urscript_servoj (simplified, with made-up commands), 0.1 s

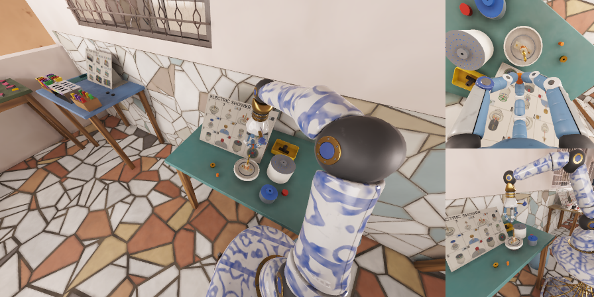R joints -12 22 16 89 -6 70 -50, 490 197 1041, 0 1 -100, 18 98 1, 7, tips 0 -12 146, 10 6 146, -10 6 146. Torso joints 506. Base. Camera 14 176 1528, 63 22 -75, 33 -94 0
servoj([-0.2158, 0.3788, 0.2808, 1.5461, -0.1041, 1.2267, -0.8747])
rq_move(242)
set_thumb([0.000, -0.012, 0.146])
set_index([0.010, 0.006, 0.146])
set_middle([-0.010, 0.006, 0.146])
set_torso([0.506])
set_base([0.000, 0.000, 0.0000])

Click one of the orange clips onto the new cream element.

servoj([-0.1913, 0.3191, 0.2810, 1.6686, -0.0912, 1.1727, -0.8957])
rq_move(255)
set_thumb([0.000, 0.002, 0.138])
set_index([-0.008, -0.005, 0.133])
set_middle([0.009, -0.005, 0.133])
set_base([0.000, 0.000, 0.0001])
